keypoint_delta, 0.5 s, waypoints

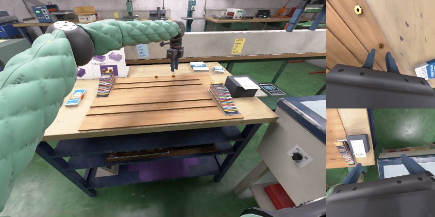R 563 91 607, 0 100 0, 97 0 24, 110. L 69 332 771, 0 100 -1, 61 1 79, 30. Camera 400, 0 65 76, 100 0 0

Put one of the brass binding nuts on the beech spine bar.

R501500500499500500499500500 L497544502499499504500500503
